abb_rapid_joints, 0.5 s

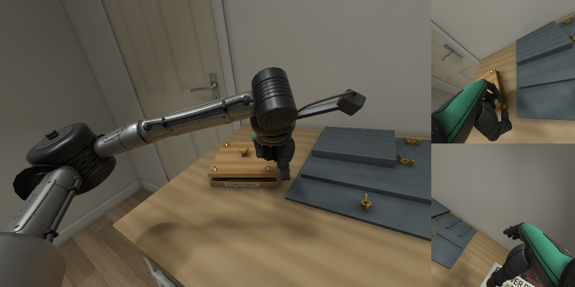R joints 133 84 -54 118 -94 91 -147, 449 -341 338, 43 0 -90, 90 0 43, 96, tips 15 -12 123, 21 106 124, 4 106 125, -13 107 122, -28 104 102. L joints 122 55 -90 116 65 -95 86, 564 202 67, 1 0 -100, -89 -46 -1, 9, tips 18 -30 107, 18 -63 108, 6 -45 64, -10 -43 57, -22 -41 52. Torso joints 113. Base. Head 39 11. Camera 217 59 332, 67 62 -42, 60 -78 -20
T_ROB_R: MoveAbsJ [133.4,83.9,-53.8,118.1,-93.7,91.3,-147.0], vmax, fine, tool0;
T_ROB_R: g_MoveTo 96.0;
T_ROB_R: Set_thumb [15.0,-12.1,123.1];
T_ROB_R: Set_index [21.1,105.7,124.2];
T_ROB_R: Set_middle [4.0,106.3,125.3];
T_ROB_R: Set_ring [-12.5,106.7,121.6];
T_ROB_R: Set_little [-28.1,104.4,102.2];
T_ROB_L: MoveAbsJ [122.0,54.6,-90.1,116.3,64.5,-94.8,86.3], vmax, fine, tool0;
T_ROB_L: g_MoveTo 8.7;
T_ROB_L: Set_thumb [18.0,-30.1,106.6];
T_ROB_L: Set_index [18.3,-62.6,108.3];
T_ROB_L: Set_middle [6.4,-44.9,64.1];
T_ROB_L: Set_ring [-10.0,-42.5,57.1];
T_ROB_L: Set_little [-21.7,-41.4,51.7];
Set_torso [112.8];
Set_base [0.0,0.0,0.0];
Set_head [39.0,11.0];

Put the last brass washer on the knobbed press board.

T_ROB_R: MoveAbsJ [133.4,83.8,-53.8,118.1,-93.8,91.4,-147.0], vmax, fine, tool0;
T_ROB_R: Set_thumb [14.9,-12.0,123.1];
T_ROB_L: MoveAbsJ [125.5,71.1,-89.2,117.4,65.0,-96.2,77.7], vmax, fine, tool0;
T_ROB_L: g_MoveTo 0.0;
T_ROB_L: Set_thumb [18.3,-32.4,105.2];
T_ROB_L: Set_index [18.7,-58.2,106.3];
T_ROB_L: Set_middle [6.5,-44.9,64.0];
T_ROB_L: Set_ring [-10.1,-42.8,57.1];
T_ROB_L: Set_little [-21.3,-41.4,51.6];
Set_base [-0.2,0.2,0.0];
Set_head [38.9,11.1];
